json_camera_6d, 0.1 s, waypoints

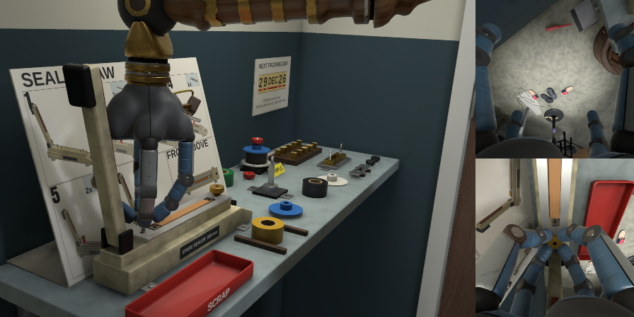R -135 74 717, -7 97 22, 25 23 -94, 19, tips 0 -19 179, 19 0 179, 0 19 178, -19 0 179. L -308 -40 397, -4 96 27, 30 -24 92, 195, tips 0 110 179, 110 0 179, 0 -110 179, -110 0 179. Base. Camera 365, 5 -96 -26
{"right": {"position": [-0.135, 0.074, 0.717], "rotation": [0.965, 0.012, 0.264, 0.254, 0.229, -0.940], "gripper": 0.019, "thumb": [0.000, -0.019, 0.179], "index": [0.019, 0.000, 0.179], "middle": [0.000, 0.019, 0.178], "ring": [-0.019, 0.000, 0.179]}, "left": {"position": [-0.308, -0.040, 0.397], "rotation": [-0.953, -0.119, 0.279, 0.300, -0.241, 0.923], "gripper": 0.195, "thumb": [0.000, 0.110, 0.179], "index": [0.110, 0.000, 0.179], "middle": [0.000, -0.110, 0.179], "ring": [-0.110, 0.000, 0.179]}, "base": [0.000, 0.000, 0.000]}

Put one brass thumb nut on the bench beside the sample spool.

{"right": {"position": [-0.135, 0.067, 0.714], "rotation": [0.965, 0.011, 0.263, 0.254, 0.229, -0.940], "gripper": 0.005, "thumb": [0.000, -0.009, 0.173], "index": [0.005, 0.000, 0.171], "middle": [0.000, 0.005, 0.171], "ring": [-0.004, 0.000, 0.171]}, "left": {"position": [-0.308, -0.040, 0.397], "rotation": [-0.953, -0.120, 0.278, 0.300, -0.240, 0.923], "gripper": 0.195, "thumb": [0.000, 0.110, 0.179], "index": [0.110, 0.000, 0.179], "middle": [0.000, -0.110, 0.179], "ring": [-0.110, 0.000, 0.179]}, "base": [0.000, 0.000, 0.000]}
